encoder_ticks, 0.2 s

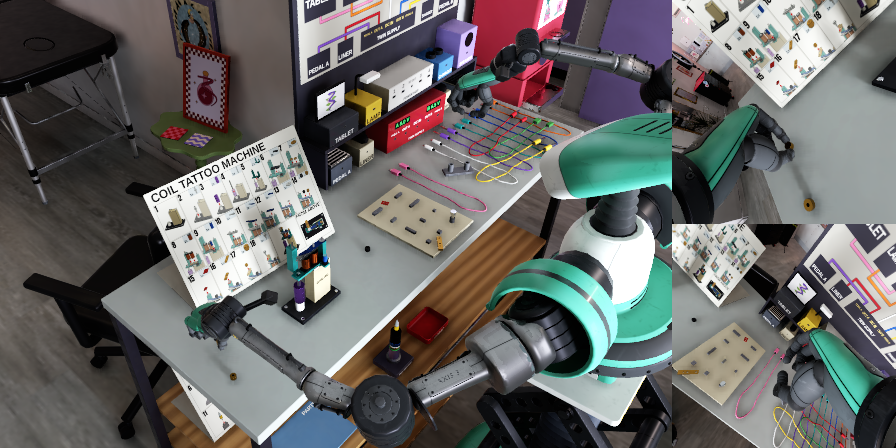R joints -16 115 46 111 103 -67 30, 476 -263 1199, 0 1 -100, 98 18 0, 5, tips 18 33 106, 18 62 108, 7 43 74, -10 40 66, -21 39 60. L joints 56 64 -44 69 85 -56 -22, 597 467 937, 4 -1 -100, -96 27 -4, 2, tips 15 -35 125, 16 -59 126, 6 -44 68, -10 -41 60, -21 -40 55. Torso joints 275. Base. Camera -125 922 1950, 50 -58 -65, -76 -65 0
1861,3359,2569,3310,3216,1281,2387,5,18,33,106,18,62,108,7,43,74,-10,40,66,-21,39,60,2688,2771,1550,2834,3010,1411,1803,2,15,-35,125,16,-59,126,6,-44,68,-10,-41,60,-21,-40,55,275,0,0,2048

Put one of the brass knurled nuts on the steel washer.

1861,3360,2569,3310,3216,1281,2387,5,18,32,106,18,61,108,7,44,74,-10,41,65,-21,39,59,2696,2773,1553,2837,3008,1399,1807,0,15,-41,123,16,-54,124,6,-44,67,-10,-41,60,-21,-41,55,275,0,0,2048
